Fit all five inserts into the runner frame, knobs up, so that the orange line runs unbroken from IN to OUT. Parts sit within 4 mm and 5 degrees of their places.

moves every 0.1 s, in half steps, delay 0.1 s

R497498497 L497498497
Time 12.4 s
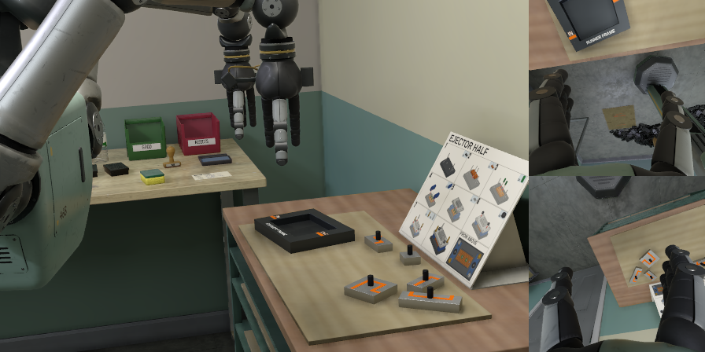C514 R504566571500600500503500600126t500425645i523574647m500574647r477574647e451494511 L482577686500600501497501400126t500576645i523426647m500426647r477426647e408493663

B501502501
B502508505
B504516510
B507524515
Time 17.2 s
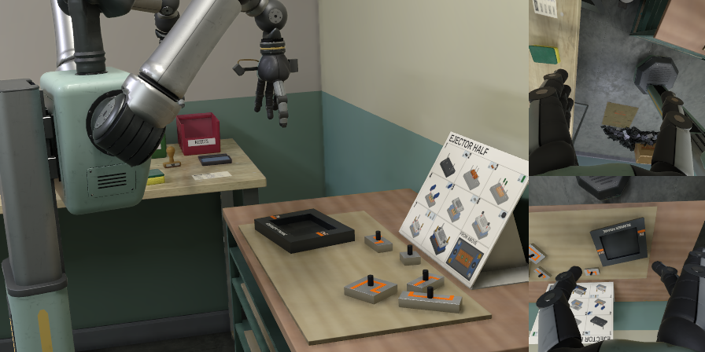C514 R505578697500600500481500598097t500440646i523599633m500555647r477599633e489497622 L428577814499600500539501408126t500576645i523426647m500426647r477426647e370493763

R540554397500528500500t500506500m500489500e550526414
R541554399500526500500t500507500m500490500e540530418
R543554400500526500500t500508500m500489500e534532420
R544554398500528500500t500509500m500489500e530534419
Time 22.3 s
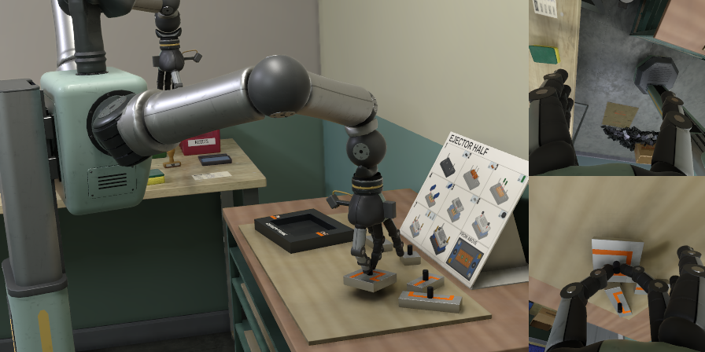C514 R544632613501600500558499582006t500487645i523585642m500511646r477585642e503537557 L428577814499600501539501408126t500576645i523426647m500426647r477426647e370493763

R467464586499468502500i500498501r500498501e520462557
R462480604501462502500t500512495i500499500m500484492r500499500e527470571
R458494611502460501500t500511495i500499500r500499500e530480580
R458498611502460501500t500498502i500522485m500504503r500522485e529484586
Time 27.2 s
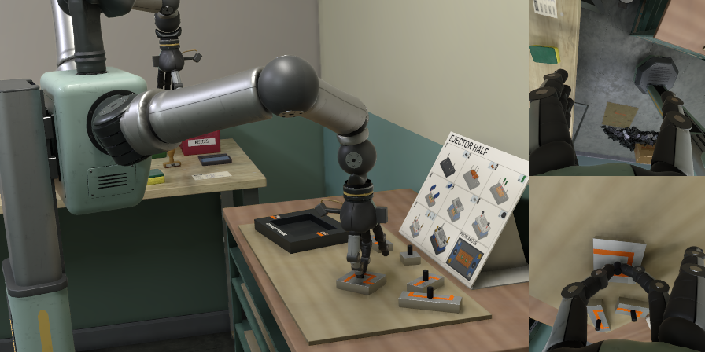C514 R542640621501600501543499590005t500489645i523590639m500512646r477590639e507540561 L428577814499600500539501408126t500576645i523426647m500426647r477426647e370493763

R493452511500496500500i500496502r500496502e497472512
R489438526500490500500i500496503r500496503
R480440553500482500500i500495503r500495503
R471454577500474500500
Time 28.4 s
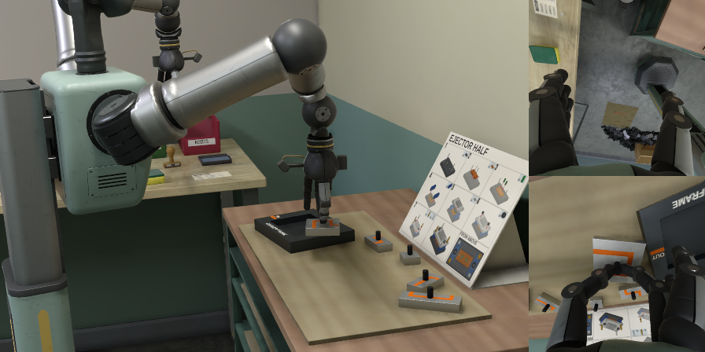C514 R523625676500600502478498598005t500489645i523579645m500512646r477579645e513526605 L428577814499600501539501408126t500576645i523426647m500426647r477426647e370493763

R458498611504460501500e489502605
R461498608504462501500e482502601
R468502589502468499500e479502588
R473506569502474499500
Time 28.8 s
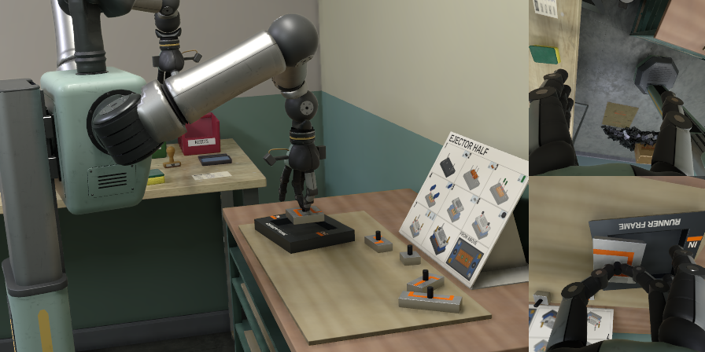C514 R515626697499600503454497589005t500489645i523578645m500512646r477578645e509526627 L428577814499600500539501408126t500576645i523426647m500426647r477426647e370493763

R481514547502482501500
R489522526502490501500
R496524509
R498520499
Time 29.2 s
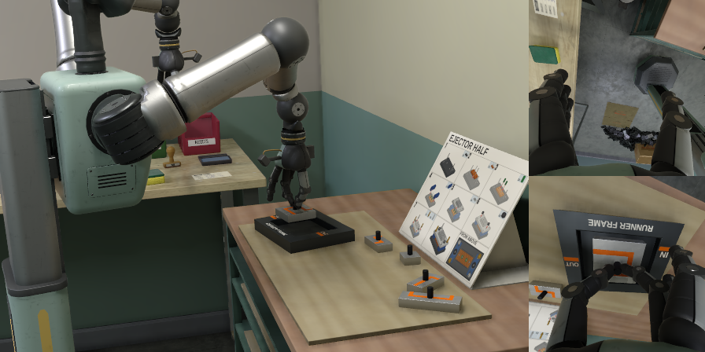C514 R511630707498600503444496583005t500489645i523577645m500512646r477577645e508529635 L428577814499600500539501408126t500576645i523426647m500426647r477426647e370493763

R499510496
hold
hold
hold
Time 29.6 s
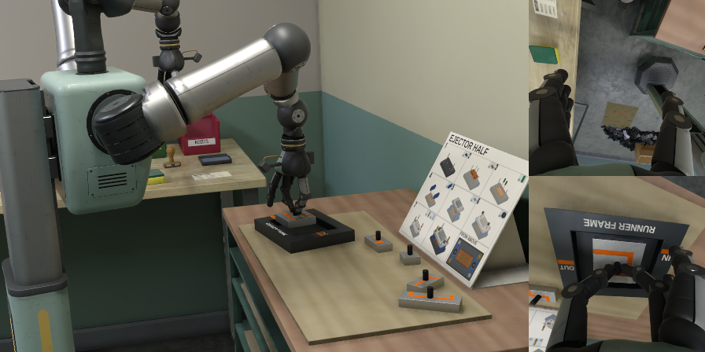C514 R511632707498600503444496583005t500489645i523577645m500512646r477577645e508530635 L428577814499600500539501408126t500576645i523426647m500426647r477426647e370493763

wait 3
R499496496
hold
R499498496
hold
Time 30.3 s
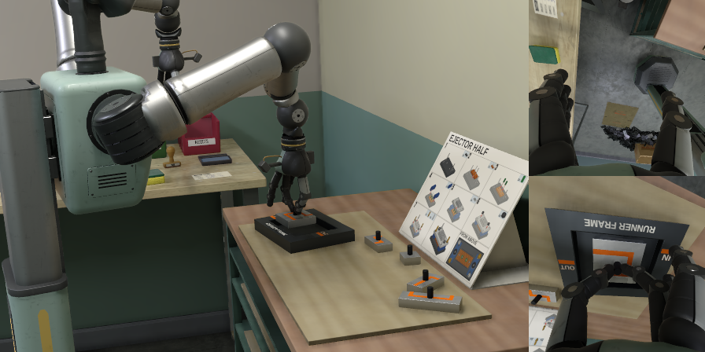C514 R512632706499600504444496583005t500489645i523577645m500512646r477577645e508530635 L428577814499600500539501408126t500576645i523426647m500426647r477426647e370493763

hold
R499500498500498500500
R498504499
R498508499
R499510498502500501500
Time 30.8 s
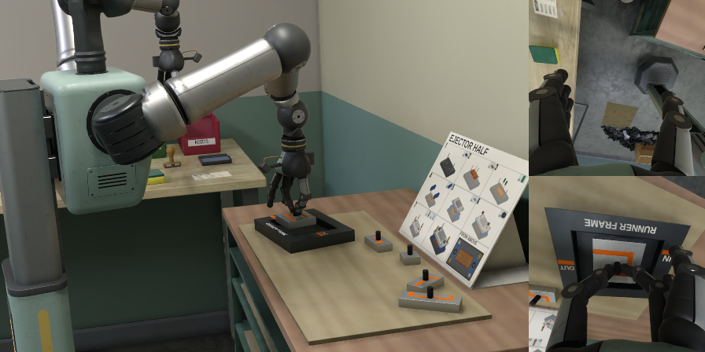C514 R511633707498600503444496582005t500489645i523577645m500512646r477577645e508531635 L428577814499600500539501408126t500576645i523426647m500426647r477426647e370493763

R499512498
R499512498
R499514498
R499514498
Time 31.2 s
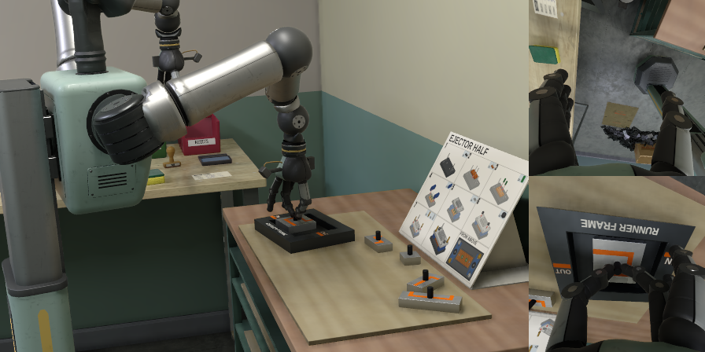C514 R512636707498600504444496582005t500489645i523577645m500512646r477577645e509533635 L428577814499600500539501408126t500576645i523426647m500426647r477426647e370493763

R499514498
R499510498
R499504496
hold
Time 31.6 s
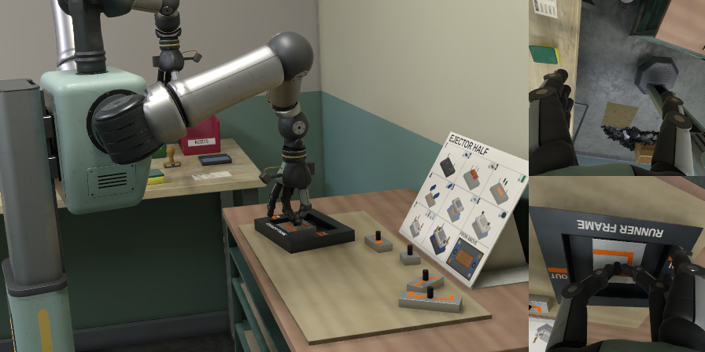C514 R512639707498600504444496583005t500489645i523577645m500512646r477577645e510535636 L428577814499600500539501408126t500576645i523426647m500426647r477426647e370493763

hold
R499502498
Rt500513494m500479490
Rt500504498m500493497
Rt500499500m500500501
Rm500501500
Rt500499500
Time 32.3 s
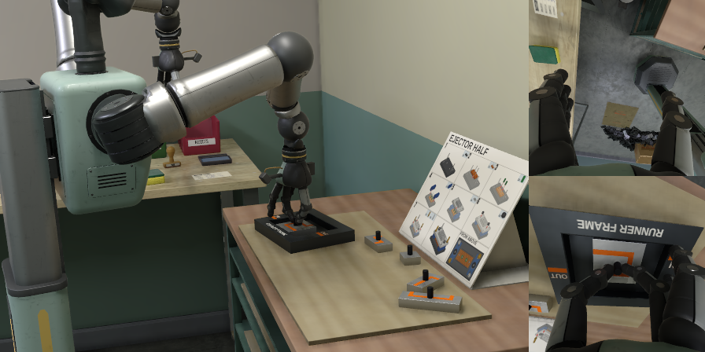C514 R512639707498600504444496583009t500487645i523577645m500514647r477577645e510535636 L428577814499600500539501408126t500576645i523426647m500426647r477426647e370493763

Rt500499500m500500499
Rt500497500m500502500
Rt500492500i500508496m500506500r500508496
Rt500489500i500514492m500510500r500514492
Rt500490500i500514492m500508500r500514492
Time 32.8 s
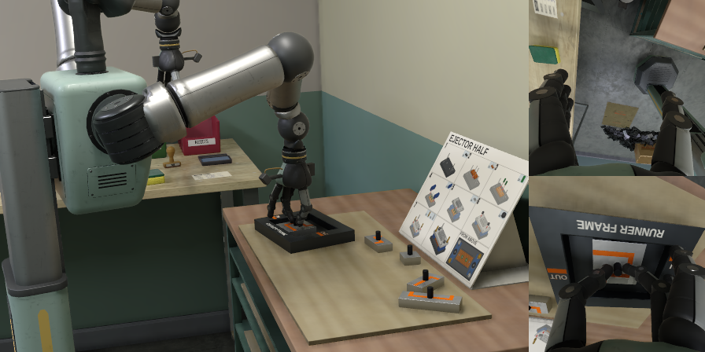C514 R512640707498600504444496582021t500481645i523584642m500519647r477584642e510535636 L428577814499600500539501408126t500576645i523426647m500426647r477426647e370493763

Ri500513491r500513491
Ri500511492r500511492
Ri500509493r500509493
R499486498i500506495r500506495
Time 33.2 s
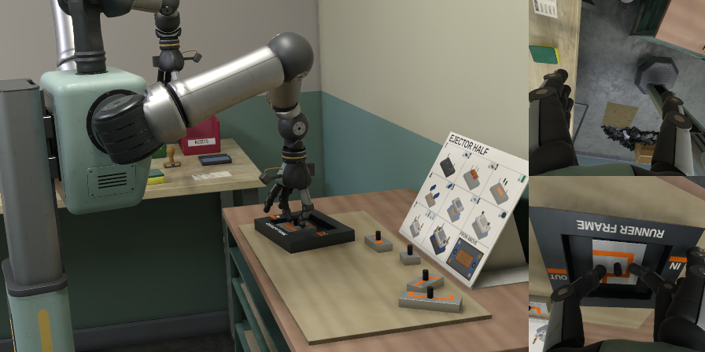C514 R512640707498600504444496582032t500475645i523599632m500524647r477599632e510535636 L428577814499600500539501408126t500576645i523426647m500426647r477426647e370493763

R499474496i500504497r500504497
R504468485e497478489
R512470470e500474477
R525478447
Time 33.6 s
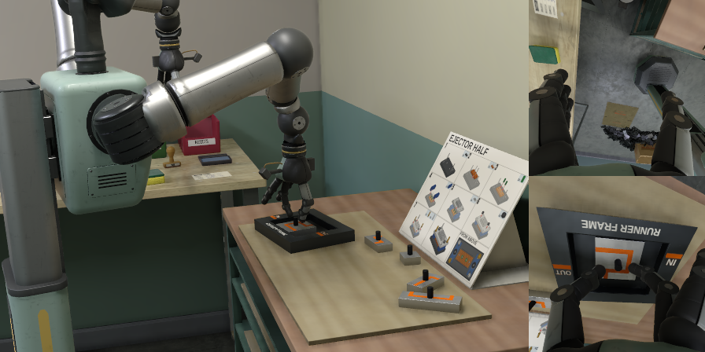C514 R512634705498600504444496582032t500474645i523603629m500524647r477603629e509530632 L428577814499600500539501408126t500576645i523426647m500426647r477426647e370493763

R536486425500502500500
R548494405498504499500
R552496396
R551496394498502499500e508490415
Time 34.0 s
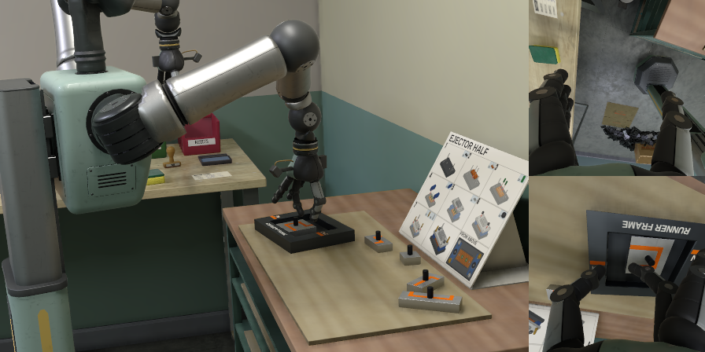C514 R521632688499600504445496583032t500474645i523603629m500524647r477603629e513528615 L428577814499600500539501408126t500576645i523426647m500426647r477426647e370493763

R552498392498504499500e502490416
R552498392e502502414
R552500392498502499500e505520410
R553498392498504499500
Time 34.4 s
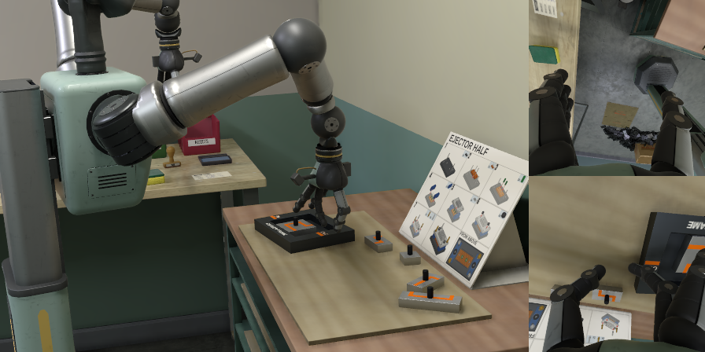C514 R535632661499600503447497585032t500474645i523603629m500524647r477603629e514529594 L428577814499600500539500408126t500576645i523426647m500426647r477426647e370493763

R553500392e497526418
R553498392499502498500e491526423
R552500392498502499500e486516434
R552498392498504499500e484508444
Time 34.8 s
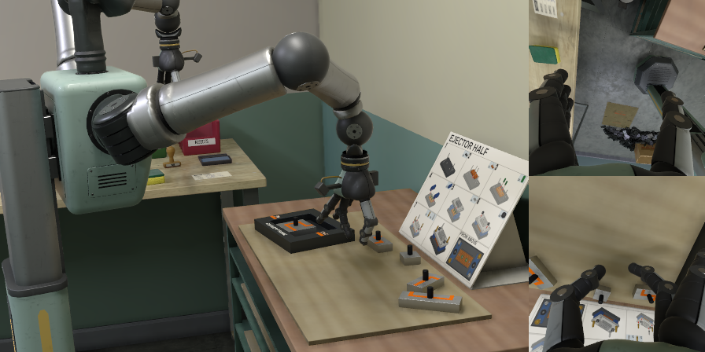C514 R545632641500600502448498586032t500474645i523603629m500524647r477603629e512533576 L428577814499600500539501408126t500576645i523426647m500426647r477426647e370493763

R550496395e484506450
R551498394499502498500e485508457
R553500392499504498500e485508463
R553498394e492520469
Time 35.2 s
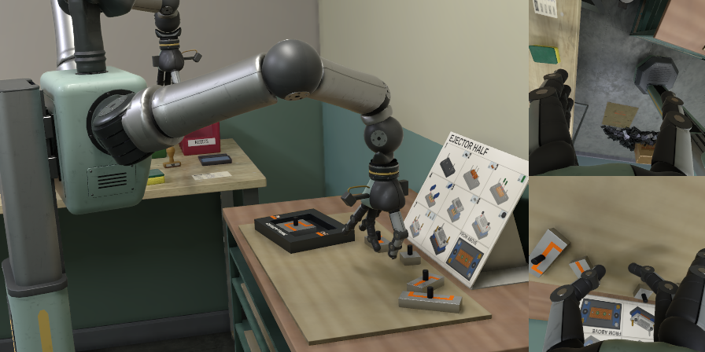C514 R557632617500600502450499587032t500474645i523603629m500524647r477603629e507535565 L428577814499600500539501408126t500576645i523426647m500426647r477426647e370493763

R550498397496502499500e495524474
R543506410
R533510432499502498500
R522512454
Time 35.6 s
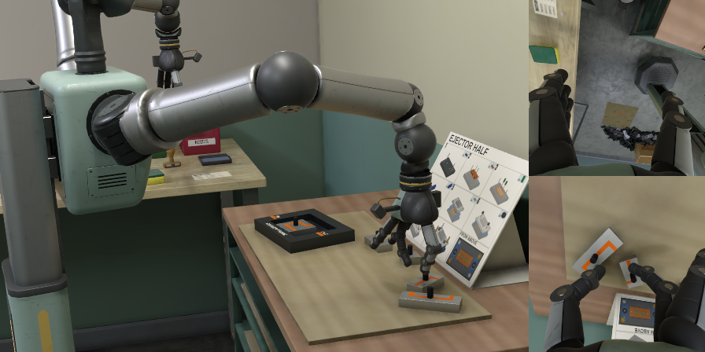C514 R568633596500600501452500588032t500474645i523603629m500524647r477603629e506539560 L428577814499600501539501408126t500576645i523426647m500426647r477426647e370493763

R511512474
R503506488
R501500496
hold
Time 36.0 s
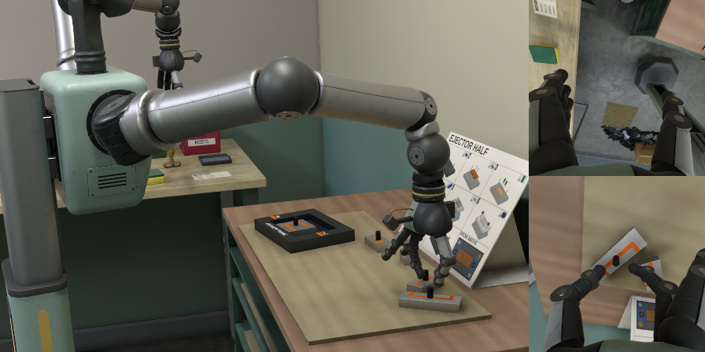C514 R571635591501600500452500588032t500474645i523603629m500524647r477603629e506540560 L428577814499600500539501408126t500576645i523426647m500426647r477426647e370493763

hold
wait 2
R496498501
R495498503
hold
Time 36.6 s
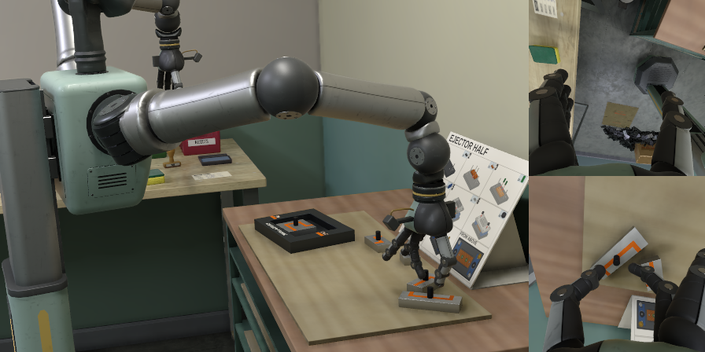C514 R571635591501600500452500588032t500474645i523603629m500524647r477603629e506540560 L428577814499600500539501408126t500576645i523426647m500426647r477426647e370493763

hold
hold
R498508499t500503500m500496500
R499518498t500505500m500494500
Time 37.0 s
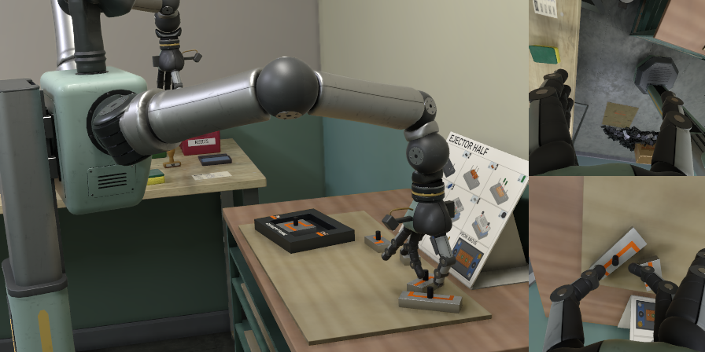C514 R570636591501600500452500588031t500475645i523603629m500524647r477603629e506541560 L428577814499600500539501408126t500576645i523426647m500426647r477426647e370493763

R499522498t500505500
R499522498t500505500m500494500e509524504
R500516500t500505500m500494500
R498510499t500505500m500494500
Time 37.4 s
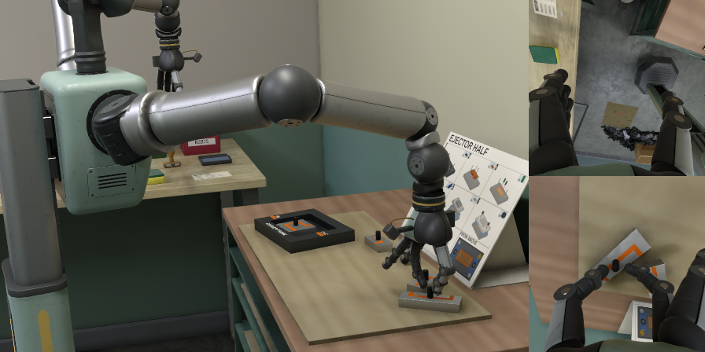C514 R571641591501600500452500588016t500481645i523603629m500515647r477603629e507544560 L428577814499600500539501408126t500576645i523426647m500426647r477426647e370493763

Rt500505500m500494500
Rt500505500m500494500
Rt500505500m500494500
Rt500501500m500497499
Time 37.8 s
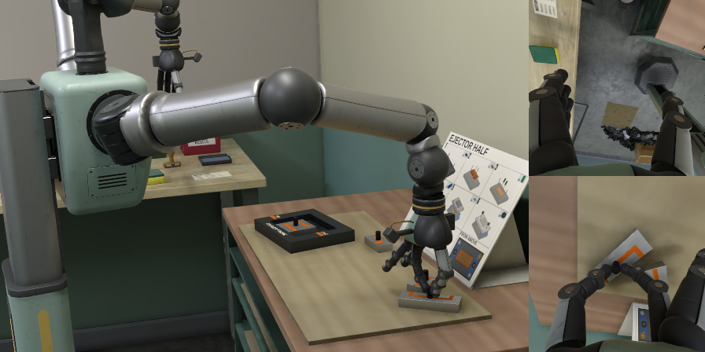C514 R571641591501600500452500588008t500485645i523602630m500510647r477602630e507545560 L428577814499600500539501408126t500576645i523426647m500426647r477426647e370493763

Rt500507497i500498501m500488494r500498501
Rt500513493i500495504m500479488r500495504
Rt500518491i500494505m500474485r500494505
Ri500494505r500494505
R496496499i500494505m500474486r500494505
R496486499i500493505r500493505
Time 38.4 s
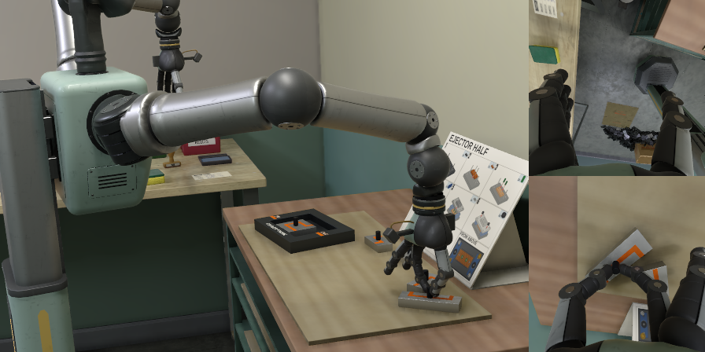C514 R571641591501600500452500588005t500486644i523596635m500509646r477596635e507545560 L428577814499600500539501408126t500576645i523426647m500426647r477426647e370493763

R498472501i500493504r500493504
R495452511500494500500i500493504r500493504
R488440528500484500500i500493504r500493504
R477442556500470500500i500493504r500493504
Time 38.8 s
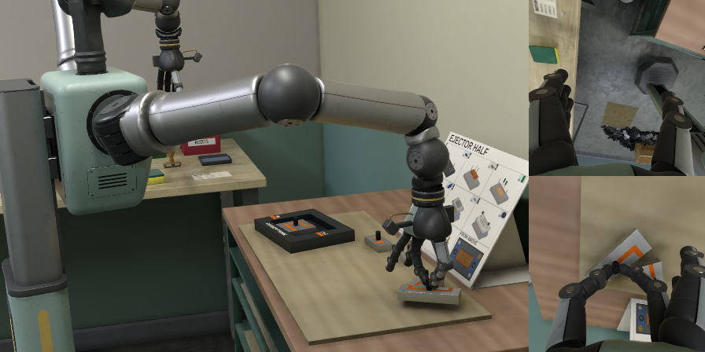C514 R570634593501600500449500586005t500486644i523587640m500509646r477587640e506541560 L428577814499600501539501408126t500576645i523426647m500426647r477426647e370493763

R466452580498458501500i500493504r500493504
R459468599498446501500e513468543
R456484612499440502500e517472552
R455494616499438502500e519478561
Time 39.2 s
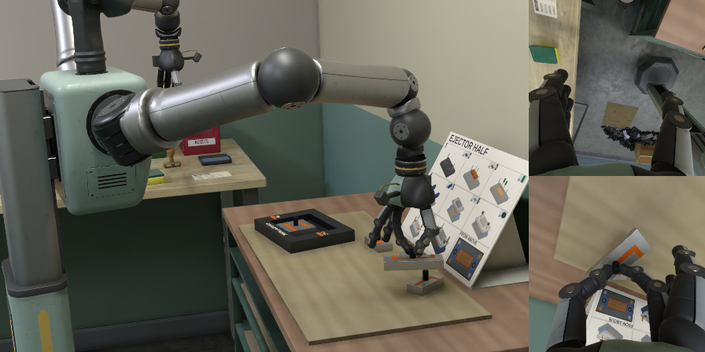C514 R562625615501600499419501558005t500486644i523580645m500509646r477580645e508534567 L428577814499600501539501408126t500576645i523426647m500426647r477426647e370493763

R453498614499438502500e519480567
R454498612499438502500
R453498614499438502500
R453498614499438502500
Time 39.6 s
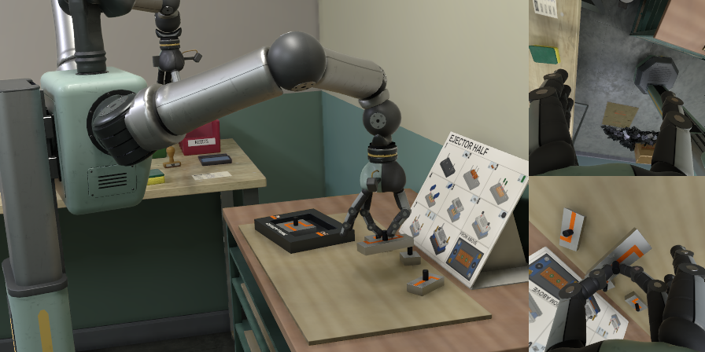C514 R553625637500600498402501520005t500486644i523580645m500509646r477580645e512530583 L428577814499600501539501408126t500576645i523426647m500426647r477426647e370493763

R453500614501438502500
R455498614501438502500e504486594
R455498614501436502500e499486603
R455498614499436502500e493490604
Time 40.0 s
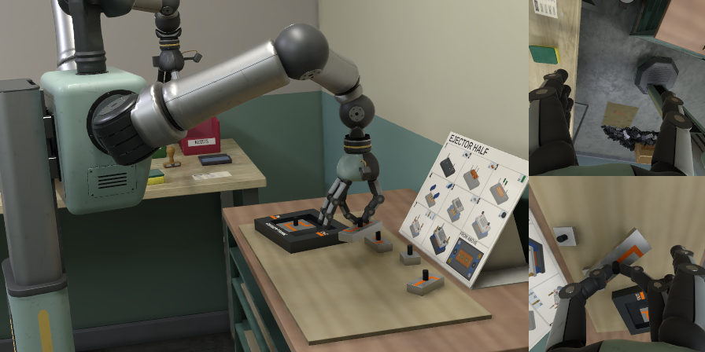C514 R543625663500600498404499473005t500486644i523580645m500509646r477580645e514528604 L428577814499600500539501408126t500576645i523426647m500426647r477426647e370493763

R454498612499438502500e488496607
R454498612501438502500e480496606
R456498612501438502500
R456498612501438502500
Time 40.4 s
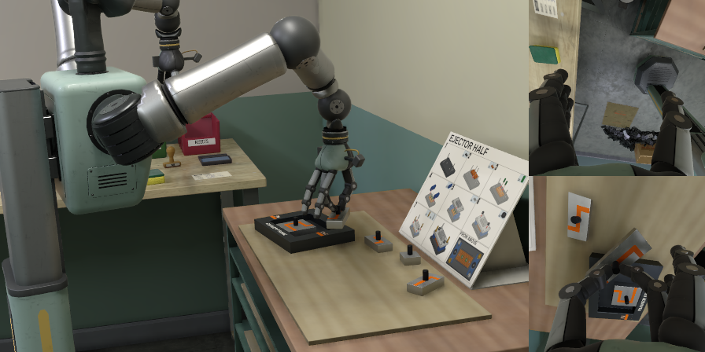C514 R533625689499600497428497431005t500486644i523579645m500509646r477580645e509526628 L428577814499600500539501408126t500576645i523426647m500426647r477426647e370493763

R457498609501440502500
R463502594501448502500
R470506573502458501500
R480516544502472501500
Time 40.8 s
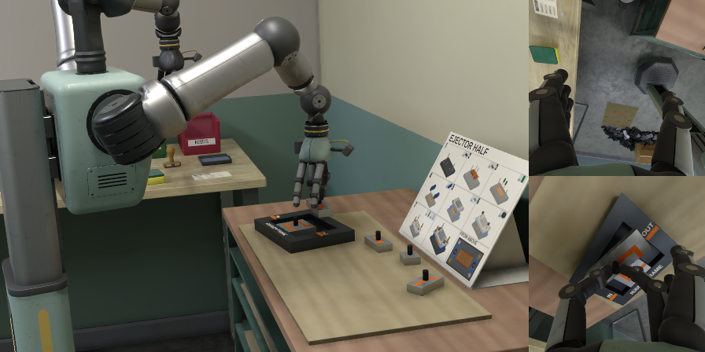C514 R524626712498600496463496407005t500486644i523579645m500509646r477579645e500528648 L428577814499600500539501408126t500576645i523426647m500426647r477426647e370493763

R487526526502484501500
R494526509
R498520499
R499512498
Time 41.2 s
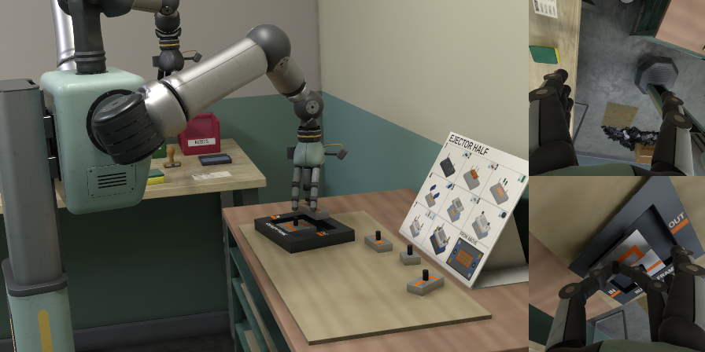C514 R522632717499600496473496404005t500486644i523579645m500509646r477579645e499532652 L428577814499600500539501408126t500576645i523426647m500426647r477426647e370493763

hold
hold
R499496496
hold
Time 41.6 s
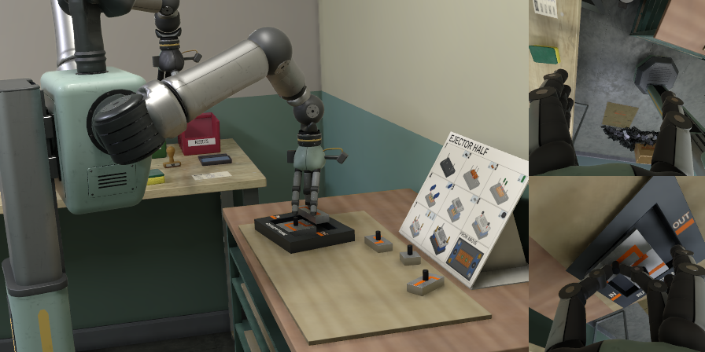C514 R522633717499600497473496404005t500486644i523579645m500509646r477579645e499533652 L428577814499600500539501408126t500576645i523426647m500426647r477426647e370493763

hold
R499498496
R500498494
R500496494
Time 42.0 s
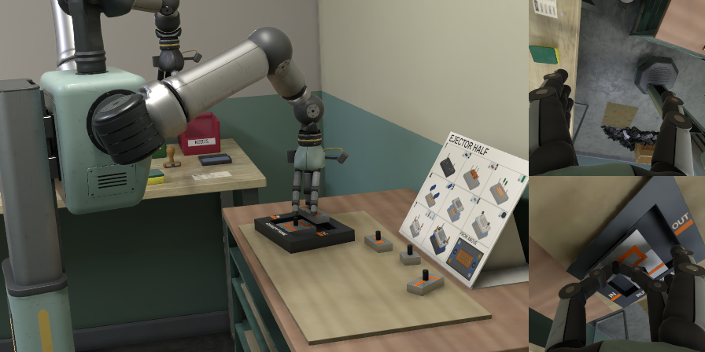C514 R522633717499600497473496404005t500486644i523579645m500509646r477579645e500533651 L428577814499600500539501408126t500576645i523426647m500426647r477426647e370493763

hold
hold
hold
R497500497501498498500
R495504497
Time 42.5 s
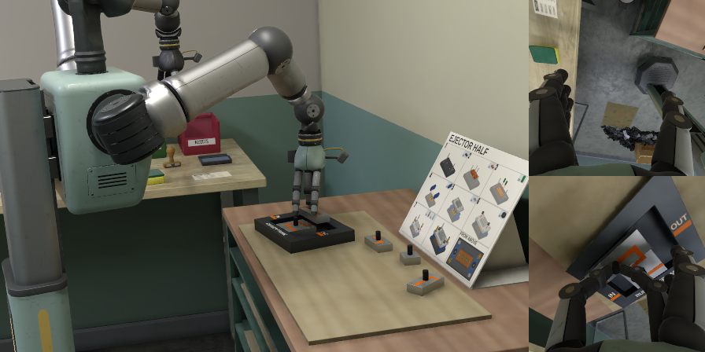C514 R522633717499600497473497404005t500486644i523579645m500509646r477579645e500532651 L428577814499600500539501408126t500576645i523426647m500426647r477426647e370493763

R497504497501498498500
R499506498
R499510498
R499512496
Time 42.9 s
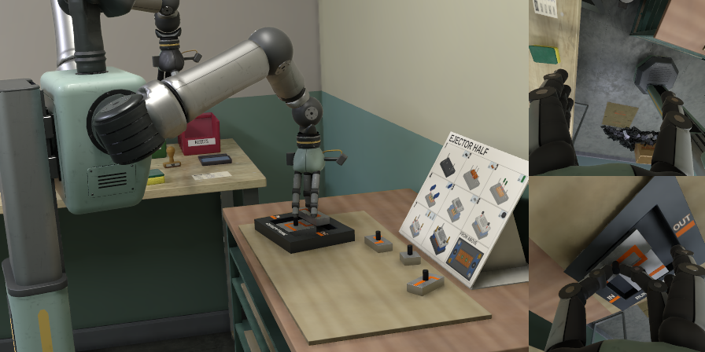C514 R522635717500600497474497403005t500486644i523579645m500509646r477579645e500533651 L428577814499600500539501408126t500576645i523426647m500426647r477426647e370493763

R499514496
R499514498
R499514498
R499510498
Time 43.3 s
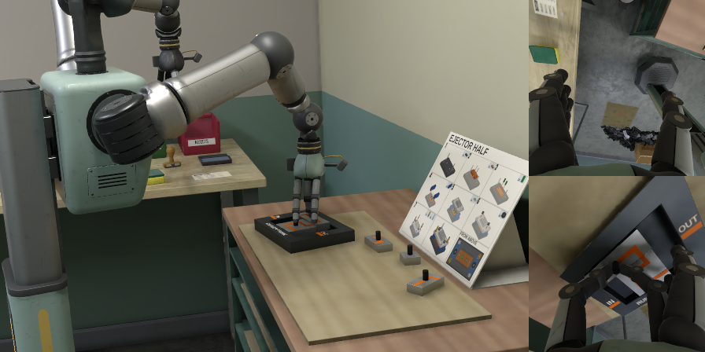C514 R522638717500600497474497403005t500486644i523579645m500509646r477579645e500535652 L428577814499600500539501408126t500576645i523426647m500426647r477426647e370493763

R497504497
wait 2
R499500498
R499502498t500513495i500499500m500480491r500499500
Rt500504498i500499500m500493497r500499500
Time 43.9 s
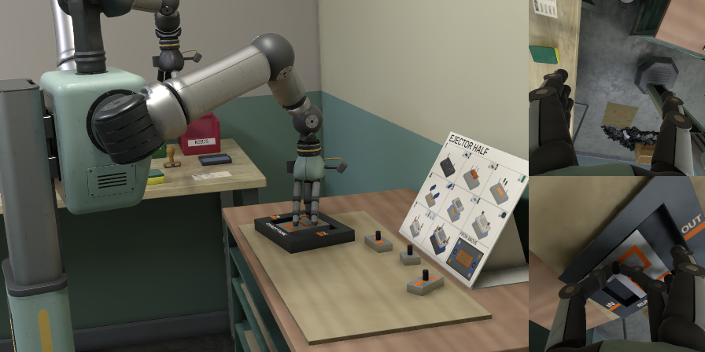C514 R522639717500600497474497403007t500486644i523578645m500510647r477578645e501536652 L428577814499600500539501408126t500576645i523426647m500426647r477426647e370493763

Rt500499500i500501500m500499500r500501500
Ri500501500m500501500r500501500
Rt500499500
Rt500499500
Rt500497500m500502499
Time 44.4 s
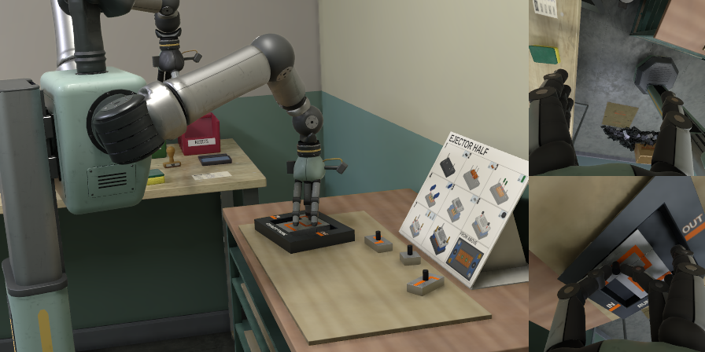C514 R522639717500600497474497403010t500484644i523580645m500512647r477580645e501536652 L428577814499600500539501408126t500576645i523426647m500426647r477426647e370493763

Rt500492500i500507496m500509499r500507496
Rt500489500i500512493m500513499r500513493
Rt500491500i500514492m500510500r500514492
Rt500496501i500513491m500505501r500512492
Ri500510492
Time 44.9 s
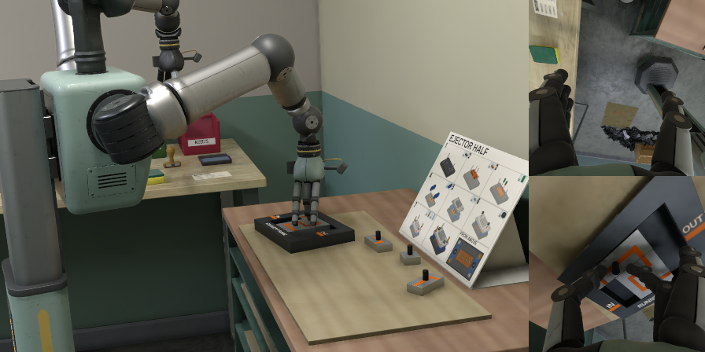C514 R522639717500600497474497403030t500475645i523592638m500523646r477593637e501536652 L428577814499600500539501408126t500576645i523426647m500426647r477426647e370493763

R499496498i500508493r500504497
R499486498r500504496
R499474496i500503497r500504496
R506468487
